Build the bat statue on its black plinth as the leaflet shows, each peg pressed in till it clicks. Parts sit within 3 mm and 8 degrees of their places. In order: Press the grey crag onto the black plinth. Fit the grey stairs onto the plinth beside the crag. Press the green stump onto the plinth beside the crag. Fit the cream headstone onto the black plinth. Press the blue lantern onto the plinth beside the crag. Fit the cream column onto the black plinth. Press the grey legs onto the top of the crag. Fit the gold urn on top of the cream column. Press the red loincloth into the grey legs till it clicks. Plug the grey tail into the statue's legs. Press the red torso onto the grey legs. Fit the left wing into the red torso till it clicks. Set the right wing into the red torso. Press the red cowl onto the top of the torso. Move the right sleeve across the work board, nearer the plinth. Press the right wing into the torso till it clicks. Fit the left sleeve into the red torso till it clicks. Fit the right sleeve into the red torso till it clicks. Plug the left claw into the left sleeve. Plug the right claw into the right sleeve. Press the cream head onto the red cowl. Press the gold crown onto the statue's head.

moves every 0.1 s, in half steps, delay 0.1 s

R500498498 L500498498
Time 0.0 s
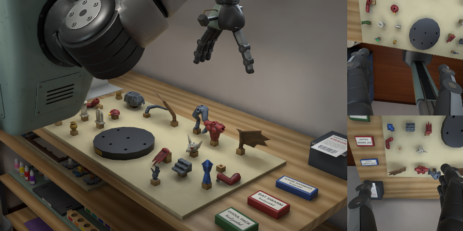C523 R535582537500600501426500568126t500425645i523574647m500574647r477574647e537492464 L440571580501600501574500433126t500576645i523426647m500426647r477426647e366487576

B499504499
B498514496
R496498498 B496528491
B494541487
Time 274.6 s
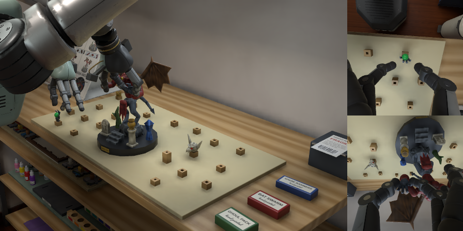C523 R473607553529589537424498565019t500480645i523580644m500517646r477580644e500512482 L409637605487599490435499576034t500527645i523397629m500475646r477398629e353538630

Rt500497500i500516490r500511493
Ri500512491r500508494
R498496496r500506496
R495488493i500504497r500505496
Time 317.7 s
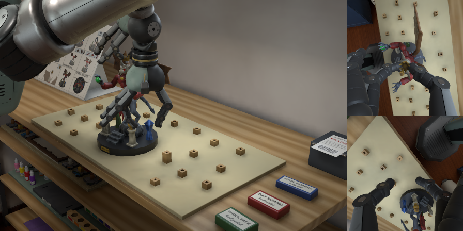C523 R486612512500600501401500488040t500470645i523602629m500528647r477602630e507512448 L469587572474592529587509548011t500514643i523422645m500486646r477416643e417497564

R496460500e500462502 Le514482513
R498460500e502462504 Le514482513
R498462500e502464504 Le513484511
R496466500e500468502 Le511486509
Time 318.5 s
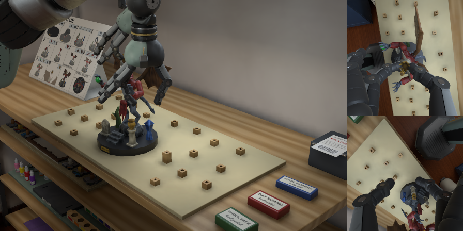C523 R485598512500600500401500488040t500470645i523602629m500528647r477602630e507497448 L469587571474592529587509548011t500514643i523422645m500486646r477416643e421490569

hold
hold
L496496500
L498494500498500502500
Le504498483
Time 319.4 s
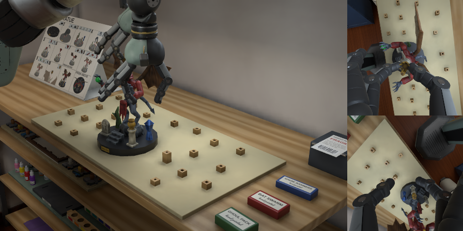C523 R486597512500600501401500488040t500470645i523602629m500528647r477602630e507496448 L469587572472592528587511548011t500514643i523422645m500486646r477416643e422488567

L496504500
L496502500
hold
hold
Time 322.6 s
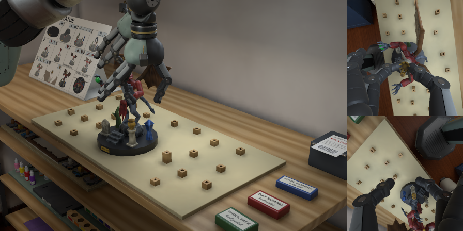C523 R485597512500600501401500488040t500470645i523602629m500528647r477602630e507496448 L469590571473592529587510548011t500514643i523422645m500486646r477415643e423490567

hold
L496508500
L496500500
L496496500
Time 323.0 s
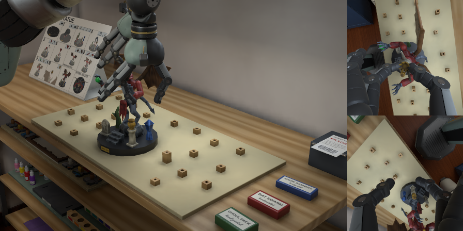C523 R485597512500600501401500488040t500470645i523602629m500528647r477602630e507496448 L469590571473592529587511548010t500514643i523422645m500486646r477415643e423490567

L496492500
L496490500
hold
hold
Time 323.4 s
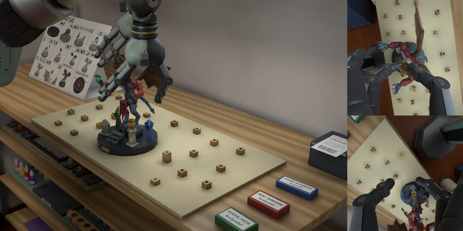C523 R486597512500600500401500488040t500470645i523602629m500528647r477602630e507496448 L469589571472592529587511547011t500514643i523422645m500486647r477415643e422489567

hold
Le507512505
Le510520513
L496494500t500483492m500529485r500498499e507516509
L496496500t500498499m500503499r500499500e506510503
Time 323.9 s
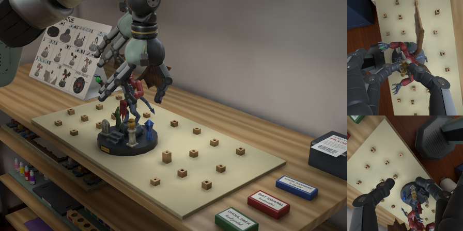C523 R486597512500600501401500488040t500470645i523602629m500528647r477602630e507496448 L469589571473592529587511547011t500514643i523422645m500486647r477415643e423491569

L498492498t500501500m500499500e505498487
L501482494e501484470
L505466489t500500499r500501500e498478462
L508452485t500501499m500501499r500502501e501486470
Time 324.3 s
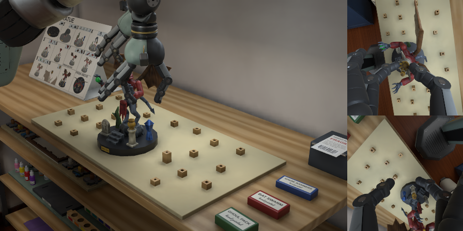C523 R485597512500600500401500488040t500470645i523602629m500528647r477602630e507496448 L469588571473592529587511548016t500516644i523422645m500482648r477415642e423490567

L493448493t500505500i500492496m500496499r500495497
L457456511t500509501i500486492m500493500r500488492e465456508
L424470525t500505501i500486492m500497500r500489492e442440525
L411482530500500500500t500506501i500487492m500496500r500492494e441450543
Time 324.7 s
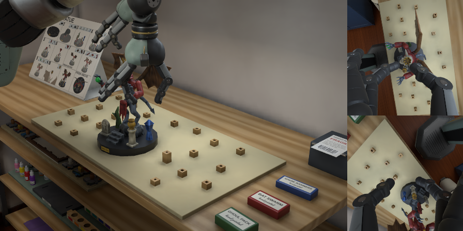C523 R486597512500600501401500488040t500470645i523602629m500528647r477602630e507496448 L467578570473592530587511547021t500519643i523416642m500480646r477411640e418482565

L413488530t500508501i500490493m500494500r500491493e442458539
L423490527t500511501i500491493m500491500r500493494e445464530
L434490522t500511501i500494495m500490500e453474528
L449490516
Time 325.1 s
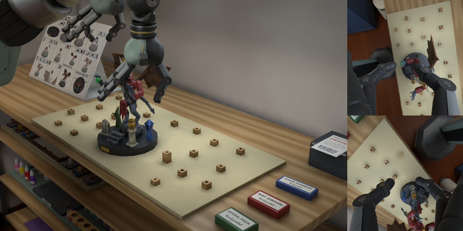C523 R485597512500600500401500488040t500470645i523602629m500528647r477602630e507496448 L449575577473592530587510547036t500527645i523402633m500474647r477400632e404472574

L465492512t500504500r500498499
L483494506i500499499
hold
hold
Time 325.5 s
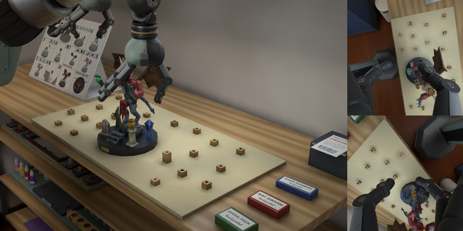C523 R485597512500600501401500488040t500470645i523602629m500528647r477602630e507496448 L441573580473592530587511547049t500534645i523398630m500467647r477397629e398469578

Lr500499499
L496500500r500498498
hold
hold
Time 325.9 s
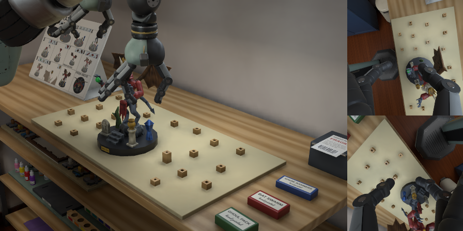C523 R486597512500600501401500488040t500470645i523602629m500528647r477602630e507496448 L442573580472591530587511547050t500534645i523398629m500467647r477399631e398469578

hold
hold
hold
hold
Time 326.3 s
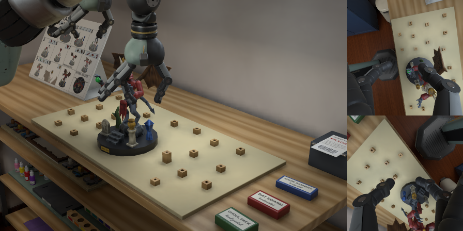C523 R485597512500600501401500488040t500470645i523602629m500528647r477602630e507496448 L441573580472591530587511547050t500534645i523398629m500467647r477399631e398469578

hold
hold
hold
hold
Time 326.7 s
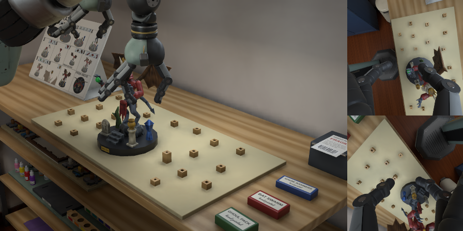C523 R485597512500600501401500488040t500470645i523602629m500528647r477602630e507496448 L441573580472591530587511547050t500534645i523398629m500467647r477399631e398469578

done
